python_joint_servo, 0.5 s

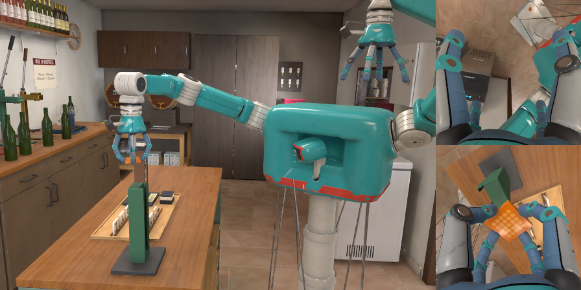R joints 103 56 -99 51 115 -92 140, 585 -386 323, 1 1 -100, -61 -80 -1, 44, tips 0 -28 122, 26 0 123, 0 30 123, -27 0 123. L joints 135 64 -75 92 -40 115 -20, 299 193 570, 0 0 -100, 0 -100 0, 126, tips 0 73 123, 73 0 123, 0 -73 123, -73 0 123. Torso joints 565. Base. Camera 1268 394 574, -80 -56 -20, -57 82 2
right.servo_j([1.805, 0.980, -1.721, 0.883, 2.011, -1.603, 2.442])
right.gripper.move(0.044)
right.move_thumb(0.000, -0.028, 0.122)
right.move_index(0.026, 0.000, 0.123)
right.move_middle(0.000, 0.030, 0.123)
right.move_ring(-0.027, 0.000, 0.123)
left.servo_j([2.358, 1.122, -1.316, 1.606, -0.697, 2.015, -0.345])
left.gripper.move(0.126)
left.move_thumb(0.000, 0.073, 0.123)
left.move_index(0.073, 0.000, 0.123)
left.move_middle(0.000, -0.073, 0.123)
left.move_ring(-0.073, 0.000, 0.123)
torso.move(0.565)
base.move(0.000, 0.000, 0.000)

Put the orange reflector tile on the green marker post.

right.servo_j([1.733, 1.003, -1.712, 0.971, 1.986, -1.512, 2.481])
right.gripper.move(0.030)
right.move_thumb(0.000, -0.024, 0.121)
right.move_index(0.017, 0.000, 0.120)
right.move_middle(-0.001, 0.023, 0.121)
right.move_ring(-0.018, 0.000, 0.120)
left.servo_j([2.358, 1.123, -1.315, 1.607, -0.697, 2.015, -0.345])
